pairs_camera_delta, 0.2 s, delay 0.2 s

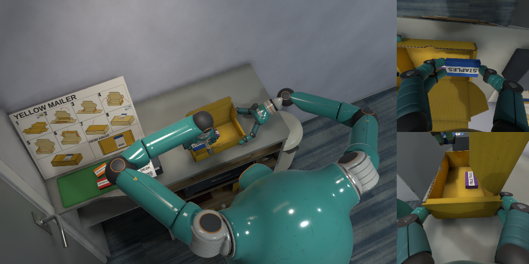R 149 -12 1649, -83 53 21, -40 -80 44, 104, tips 0 -61 146, 12 60 147, -12 60 147. L 5 44 1540, -3 32 95, -91 37 -16, 59, tips 0 38 145, 12 -39 146, -12 -38 147. Base. Camera 2332, -4 -47 -88

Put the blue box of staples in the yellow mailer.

R: position x=+0 y=+0 z=+0 grip=-15 thumb thumb_x=+0 thumb_y=+27 thumb_z=+1 index index_x=+0 index_y=-24 index_z=+1 middle middle_x=+0 middle_y=-23 middle_z=+1 | L: position x=+63 y=-22 z=+40 rotation rx=+0.0 ry=-0.2 rz=-0.5 grip=-15 thumb thumb_x=+0 thumb_y=-8 thumb_z=-1 index index_x=+0 index_y=+5 index_z=+0 middle middle_x=+0 middle_y=+11 middle_z=-1
